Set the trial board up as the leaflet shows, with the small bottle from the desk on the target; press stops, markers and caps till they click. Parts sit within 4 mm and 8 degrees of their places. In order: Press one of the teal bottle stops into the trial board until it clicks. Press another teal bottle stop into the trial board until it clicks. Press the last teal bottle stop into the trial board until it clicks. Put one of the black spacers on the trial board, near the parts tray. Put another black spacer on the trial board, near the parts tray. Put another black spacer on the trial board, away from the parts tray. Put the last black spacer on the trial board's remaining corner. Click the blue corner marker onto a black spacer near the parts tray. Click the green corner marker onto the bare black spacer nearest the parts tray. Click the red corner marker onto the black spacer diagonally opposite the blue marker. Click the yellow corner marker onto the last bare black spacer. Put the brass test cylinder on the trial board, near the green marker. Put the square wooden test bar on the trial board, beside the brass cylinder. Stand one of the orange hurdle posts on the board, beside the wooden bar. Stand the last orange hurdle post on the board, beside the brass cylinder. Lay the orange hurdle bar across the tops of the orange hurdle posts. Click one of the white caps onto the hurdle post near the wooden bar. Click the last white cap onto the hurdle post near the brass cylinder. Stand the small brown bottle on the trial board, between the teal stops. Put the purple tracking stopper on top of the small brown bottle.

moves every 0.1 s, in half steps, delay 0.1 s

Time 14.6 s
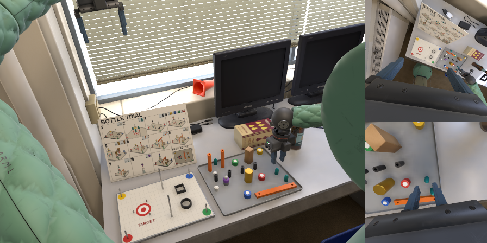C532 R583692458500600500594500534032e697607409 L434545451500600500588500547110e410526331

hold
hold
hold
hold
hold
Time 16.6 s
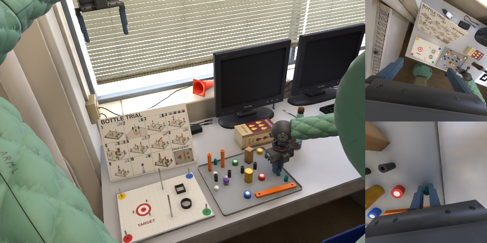C532 R583707458500600500594500534014e694612411 L435545451500600500588500547110e410526331

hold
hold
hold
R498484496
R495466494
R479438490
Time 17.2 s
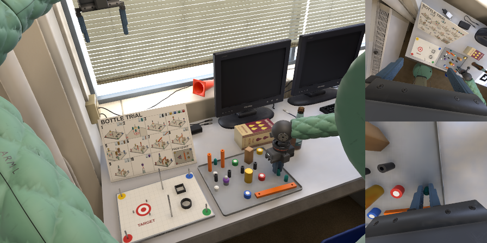C532 R583706458500600500594500534014e695612410 L435545451500600500588500547110e410526331

R459422485e478486522
R434424475
R415438469 L497498495
R402456466
R394468463
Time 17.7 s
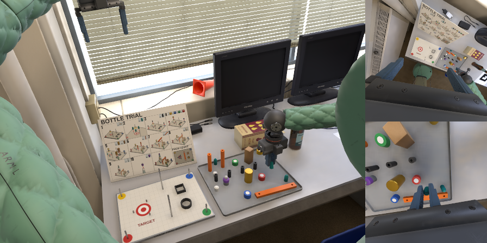C532 R568689452500600501594500534014e685610418 L434545451500600500588500547110e410526331

R395482461e410524552
R397486460e409518550
R394488462
R394494462
R395494461
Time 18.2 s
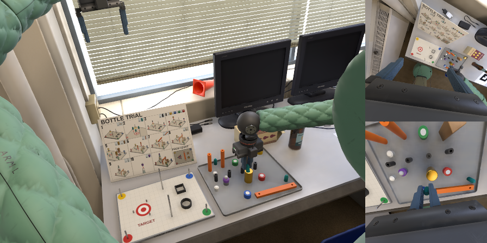C532 R543686444500600500594500534014e668614428 L435545451500600500588500547110e410526331

R395496461
R394496462e391522532
R394496462e389518529
R391492461e385518524
R394492459e386518519
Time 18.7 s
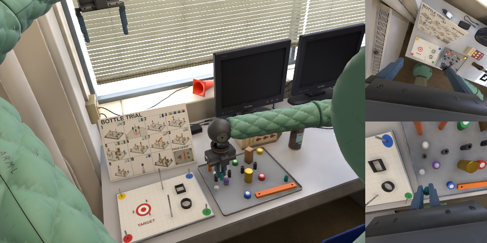C532 R513685433500600500594500534014e636621437 L435545451500600500588500547110e410526331

R395494461
R393496460
R391494461
R394494462e381514499
R395496461e384508496
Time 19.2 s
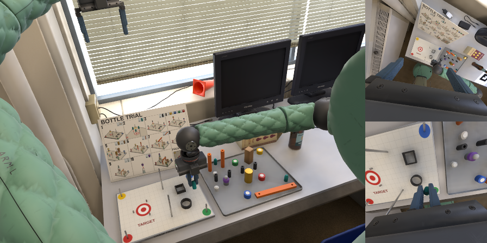C532 R488684425500600500594500534014e613624439 L434545451500600500588500547110e410526331

R393496460
R393502460
R396510463
R402526464e394522472
R412540468e404524470
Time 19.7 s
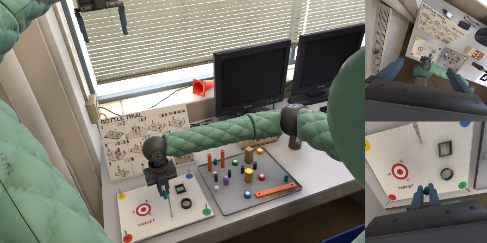C532 R457686414500600500594500534014e579627435 L434545451500600500588500547110e410526331

R439552477e432530471
R469556487e462534477
R489542496
R499522498
R504508500
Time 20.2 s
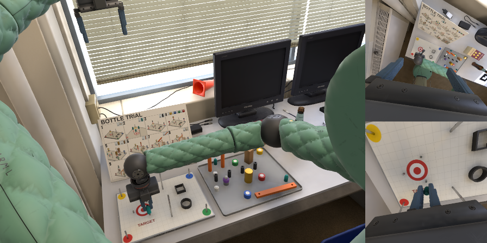C532 R445698410500600500594500534014e570632431 L434545451500600500588500547110e410525331

hold
R502498499
hold
hold
hold
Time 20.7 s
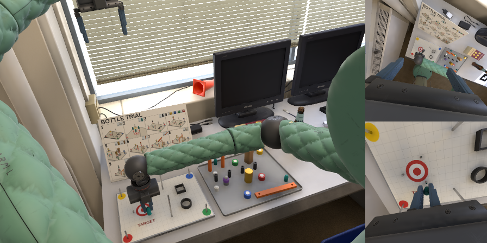C532 R445700410500600500594500534014e570633431 L434545451500600500588500547110e410526331

R504496500
R504498500
R504498500
hold
hold
hold
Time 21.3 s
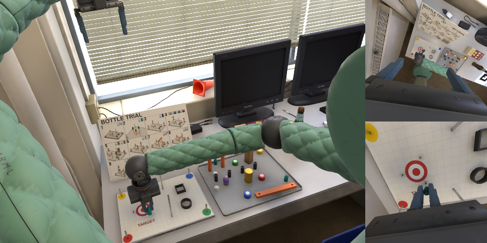C532 R446700410500600500594500534014e570633431 L434545451500600500588500547110e410526331

R501496502506500504500
R500496504512500505500
R500496504516500505500
R500496504517500507500
R499496503517500507500
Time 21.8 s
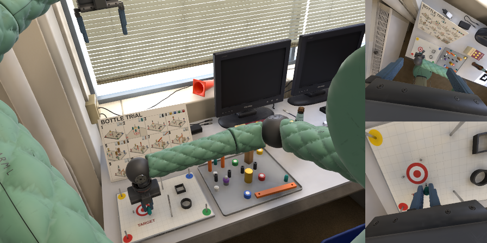C532 R445700411496599510594500534014e571632431 L434545451500600500588500547110e410526331

R500496504516500505500
R499496503514500506500
R499496503514500506500
R501496502509500504500
hold
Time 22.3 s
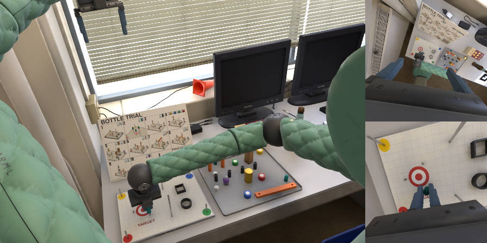C532 R445700412491597522594501534014e571631432 L434545451500600500588500547110e410526331

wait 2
R502498499
R504502500e493500499
R504506500
R504508500
R502508499
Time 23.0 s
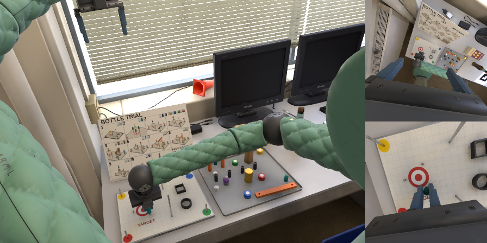C532 R445701412491597523594501534014e571631432 L434545451500600500588500547110e410526331

R502508499
R502508499
R502510499
R502510499
R504508498
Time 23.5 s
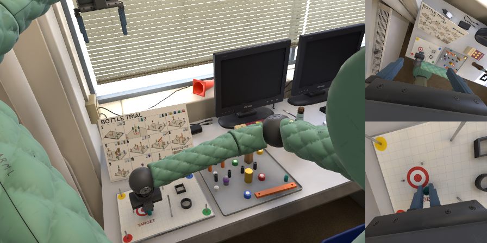C532 R445704413491597522594501534014e571632431 L434545451500600500588500547110e410526331

R504506498
hold
hold
hold
R504502498
R504498498500500500515
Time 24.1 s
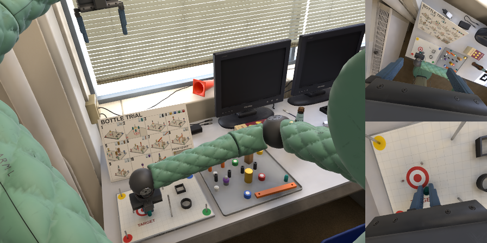C532 R445704412491597522594501534014e571633431 L434545451500600500588500547110e410526331

hold
hold
R502496499
R502492499
R502478499497500499500
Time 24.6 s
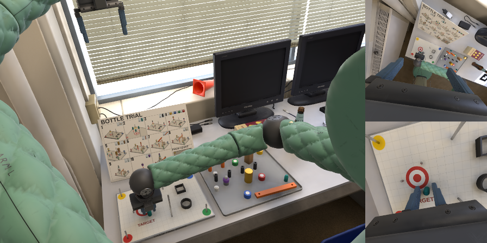C532 R445704413491597522594501534029e571633431 L434545451500600500588500547110e410526331

R504460498495500498500
R505430497494500496500e495472507
R510408497492500497500e497458513
R523394502492500497500
R547404505491500496500
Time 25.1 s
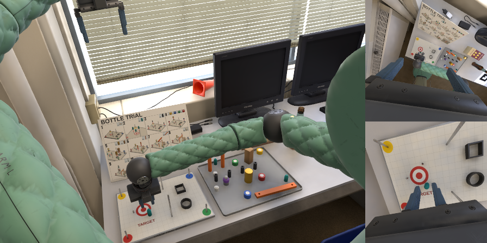C532 R446689412493598517594501534029e573624435 L434545451500600500588500547110e410526331

R574424514491500496500
R598450520492500497500e585482522
R611480525492500497500e599492520
R614496526492500497500e606498514
R617506524491500496500
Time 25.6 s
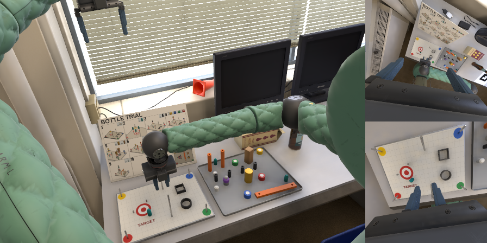C532 R468675417495599510594501534029e596619440 L434545451500600500588500547110e410526331

R615504523491500496500
R615506523493500495500
R615504525494500496500
R615506523491500496500e607496491
R615506525491500496500e607492486
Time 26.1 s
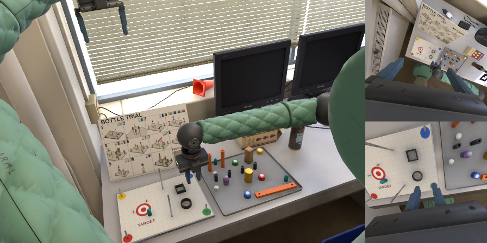C532 R494677423498600504594500534029e620619440 L434545451500600500588500547110e410526331

R611504525e603490482
R611504525e605490477
R614504526e605488472
R611502525500500500503e602490467
R608504524e600488463
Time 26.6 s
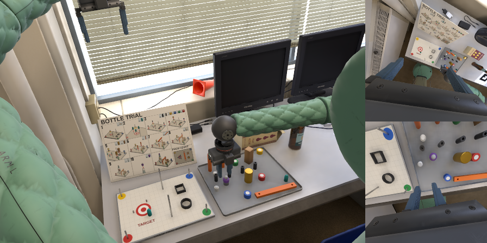C532 R525679430499600501594500534029e651616434 L435545451500600500588500547110e410526331

R611504525e600484459
R610504523e592482456
R611502525e590480453
R611502525e587478450
R610504523e581476448
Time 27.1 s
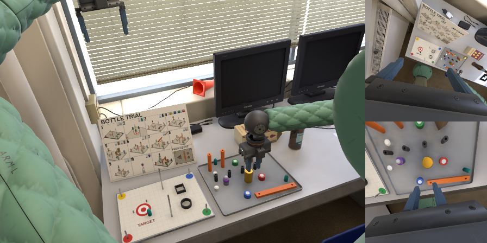C532 R556680438499600501594501534032e684609419 L435545451500600500588500547110e410526331

R611506525
R609510526
R598528522
R589550520
R557564512
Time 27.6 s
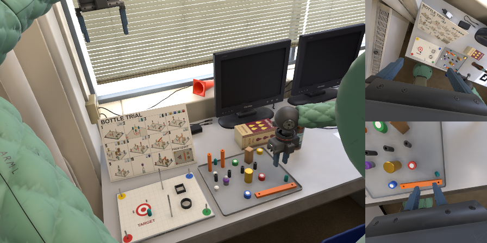C532 R584685445499600500594501534032e703604404 L435545451500600500588500547110e410526331

R528564506
R507546501
R501524497
R500510496
hold
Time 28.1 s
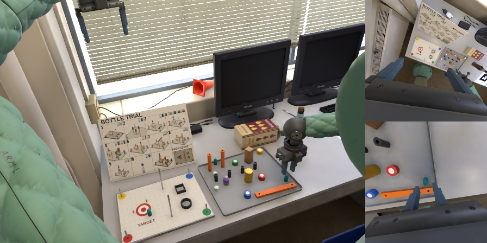C532 R590698446499600500594500534032e704606403 L435545451500600500588500547110e410526331

R499496498
hold
hold
hold
R496496497
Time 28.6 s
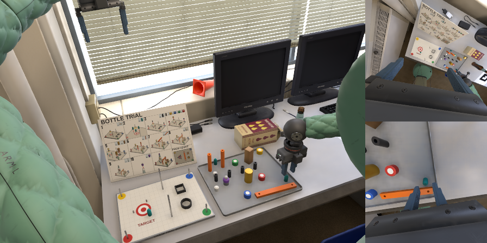C532 R590698446499600500594500534032e704606403 L435545451500600500588500547110e410526331

R494496496
hold
hold
hold
R500508500
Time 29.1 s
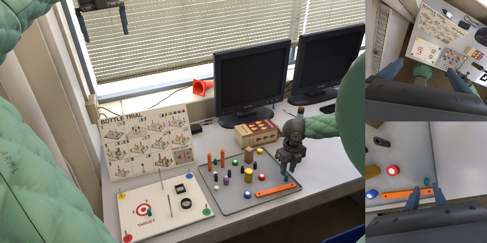C532 R589698446499600500594500534032e703606403 L435545451500600500588500547110e410526331

R500522500
R500532500
R502538499
R502530499e486512512
R499516498e483504515
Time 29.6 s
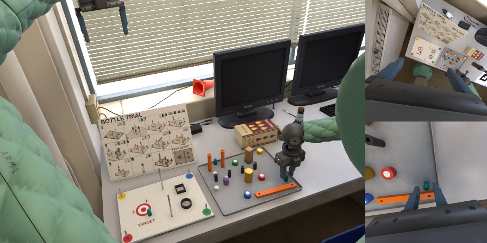C532 R589705447500600500594500534032e702609404 L435545451500600500588500547110e410526331

R499504498e487504511
hold
hold
R499496498500502500474
hold
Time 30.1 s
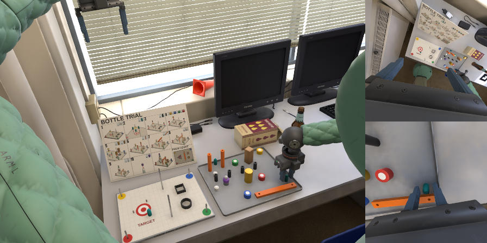C532 R590708447499600500594500534032e701608405 L435545451500600500588500547110e410526331

hold
hold
hold
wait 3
R498480496
R493460495
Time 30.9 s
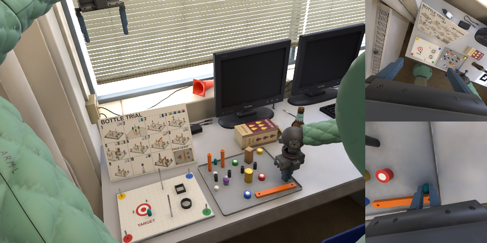C532 R590708447499600500594500534015e702608405 L435545451500600500588500547110e410526331

R471440492
R447432488
R419440482
R400456479
R390472477e414524565
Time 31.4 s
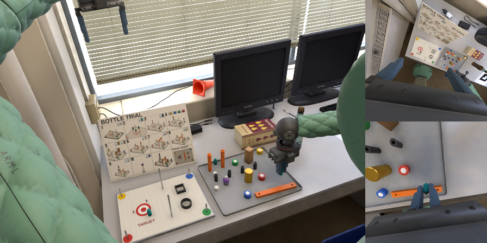C532 R580695445499600500594500534015e697608409 L435545451500600500588500547110e410526331

R390482477
R389490475
R388494473
R388494473
R389494475e390528548
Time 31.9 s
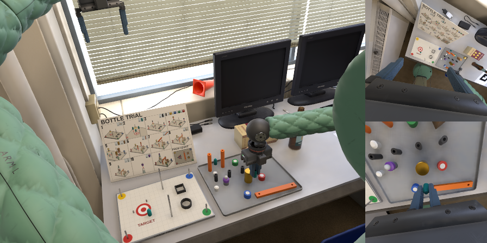C532 R548691438500600500594500534015e670617426 L435545451500600500588500547110e410526331

R386494474e386524546
R387494476e386524539
R389494475e383526534
R387494476e383524530
R386494474e380524524
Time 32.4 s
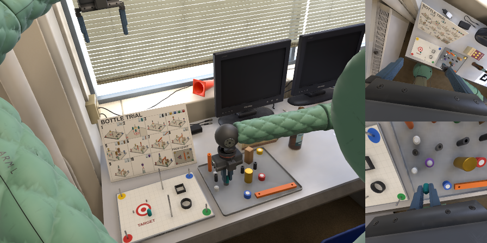C532 R522690433500600500594500533015e647621434 L434545451500600500588500547110e410526331

R389494475e379520518
R389494475e381518513
R386494474e378520507
R389496475e378516503
R389494475
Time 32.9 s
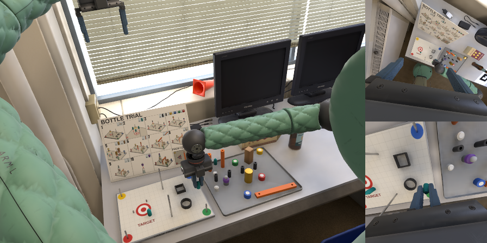C532 R492690427500600500594500534015e618625439 L435545451500600500588500547110e410526331

R389494475
R389494475
R390494477e380506484
R390494477e383502480
R392496476e384506473
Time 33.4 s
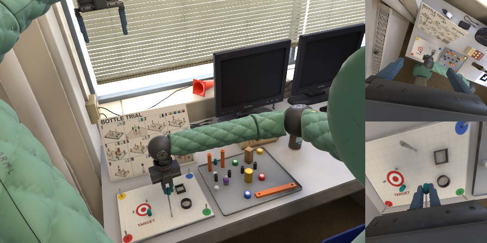C532 R463689421500600500594500534015e588627437 L434545451500600500588500547110e410526331

R392500476e385508468
R394508477e387508463
R402522478
R427538483
R453550490
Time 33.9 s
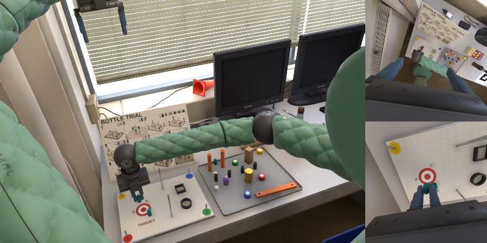C532 R434691415500600500594500534015e560628429 L434545451500600500588500547110e410526331

R483542497
R497526499
hold
hold
hold
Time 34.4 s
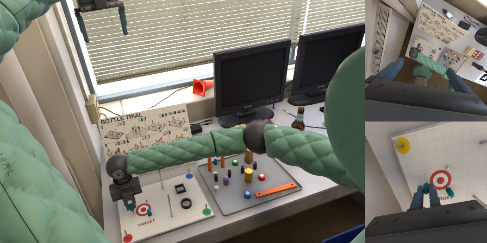C532 R428700414500600500594500534015e554632425 L434545451500600500588500547110e410526331

R502498499
hold
hold
R506496499
R509496500
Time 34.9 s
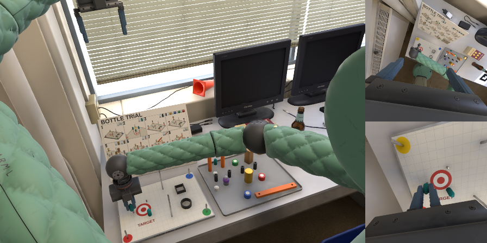C532 R428701414500600500594500534015e554632425 L434545451500600500588500547110e410526331

hold
hold
hold
R501498497
R501502497
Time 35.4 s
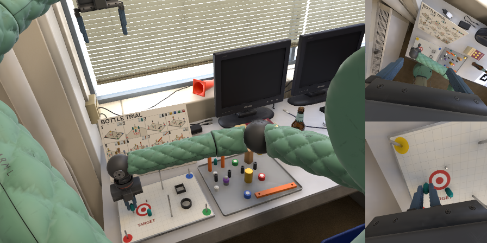C532 R429701414500600500594500534015e554632425 L434545451500600500588500547110e410526331

R501504497
R502506499
R502508499
R502508499
R502508499
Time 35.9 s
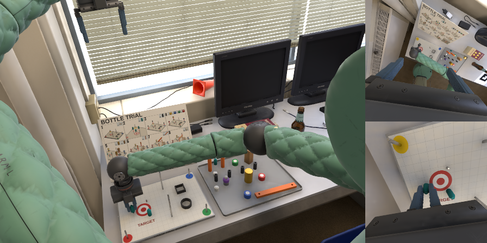C532 R428703414500600500594500534015e554633425 L434545451500600500588500547110e410526331

R502508499
R502510499e490502494
R502508499e487504493
R502506499
R502506499
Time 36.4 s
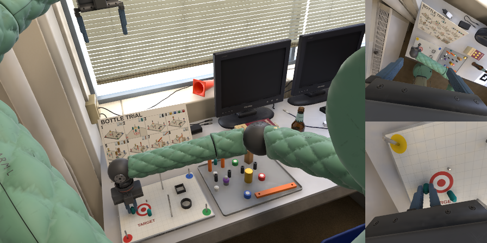C532 R428705414500600500594500534015e554634424 L434545451500600500588500547110e410526331

R502506499
hold
hold
R502502499
R502498499500498500514
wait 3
